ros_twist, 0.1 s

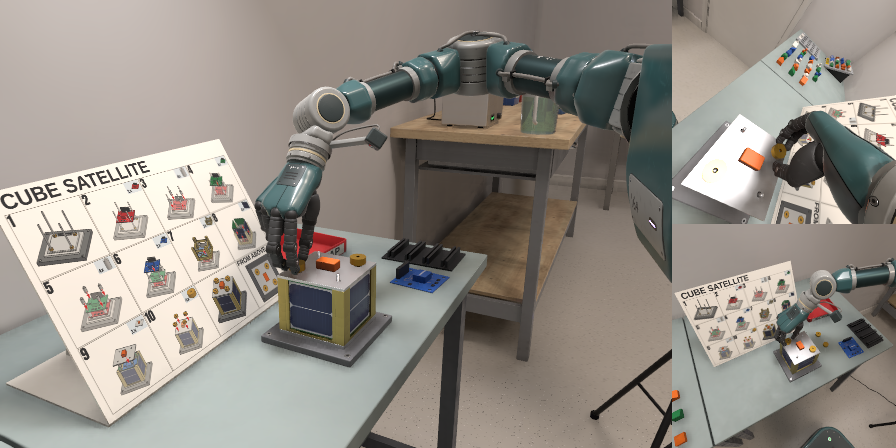R 528 -77 125, 1 -1 -100, 20 98 -1, 24, tips 14 29 124, 25 68 126, 6 66 125, -10 43 56, -22 42 51. Base. Camera 269 620 420, 26 -91 -31, -96 -27 -1

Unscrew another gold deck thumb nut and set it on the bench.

twist: {linear: {x: -0.009, y: 0.006, z: -0.003}, angular: {x: 0.01, y: 0.00, z: -1.13}}
gripper: {position: 0.023}
thumb: {thumb_x: 0.000, thumb_y: 0.000, thumb_z: 0.000}
index: {index_x: 0.000, index_y: 0.000, index_z: 0.000}
middle: {middle_x: 0.000, middle_y: 0.000, middle_z: 0.000}
ring: {ring_x: 0.000, ring_y: 0.000, ring_z: 0.000}
little: {little_x: 0.000, little_y: 0.000, little_z: 0.000}
cmd_vel: {linear: {x: 0.000, y: 0.000}, angular: {z: 0.00}}
